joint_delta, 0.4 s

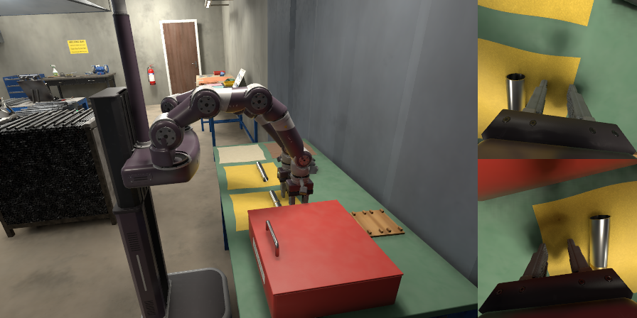R joints 0 57 22 73 0 29 -90, 519 -193 16, 0 0 -100, -100 2 0, 40. L joints -30 73 10 53 0 45 -61, 519 -76 14, 0 0 -100, 100 -1 0, 40. Torso joints 803. Base. Camera 182 -1056 631, 12 91 -40, 99 -14 -4

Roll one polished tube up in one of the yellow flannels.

R500508500494500498500500 L500511498491500500499500
